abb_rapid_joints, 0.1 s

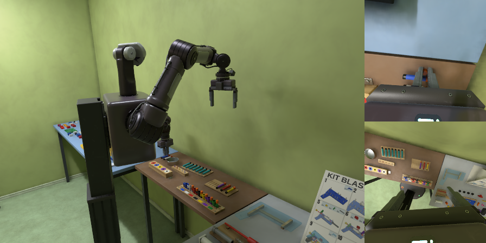R joints 148 -6 -131 71 -72 69 120, 503 0 487, 0 0 -100, 57 -82 0, 110. L joints 80 76 -121 62 -52 15 9, 368 632 16, 0 0 -100, 95 30 0, 12. Torso joints 729. Base. Camera -94 -1100 741, 32 91 -26, 94 -34 -5
T_ROB_R: MoveAbsJ [148.2,-5.6,-131.5,70.6,-71.8,69.1,119.9], vmax, fine, tool0;
T_ROB_R: g_MoveTo 110.0;
T_ROB_L: MoveAbsJ [80.0,76.3,-121.1,62.3,-51.5,15.4,9.5], vmax, fine, tool0;
T_ROB_L: g_MoveTo 12.1;
Set_torso [729.4];
Set_base [0.0,0.0,0.0];

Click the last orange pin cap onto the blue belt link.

T_ROB_L: MoveAbsJ [80.1,76.6,-121.0,62.6,-51.7,15.2,9.4], vmax, fine, tool0;
T_ROB_L: g_MoveTo 0.0;
